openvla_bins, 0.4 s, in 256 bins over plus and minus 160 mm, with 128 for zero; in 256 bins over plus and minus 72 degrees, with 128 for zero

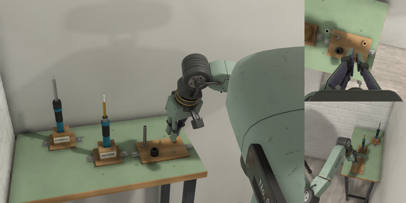R 65 90 1024, -17 66 73, 88 -23 41, 6. Base. Camera 692, 2 -85 -52

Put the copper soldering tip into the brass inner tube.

95 75 92 128 118 122 0 128 128 128
